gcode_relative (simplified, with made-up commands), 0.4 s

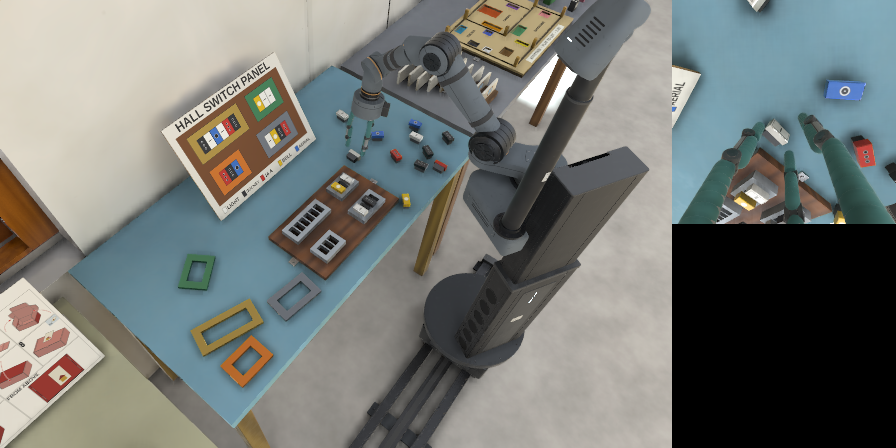R 477 387 991, -9 17 -98, 43 -88 -19, 61. Base. Camera -592 906 2219, 53 -22 -82, -36 -93 1

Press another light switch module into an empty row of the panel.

G91 G1 X0.8 Y-0.2 Z-13.6 A0.5 B-0.2 C-0.5 S61.2
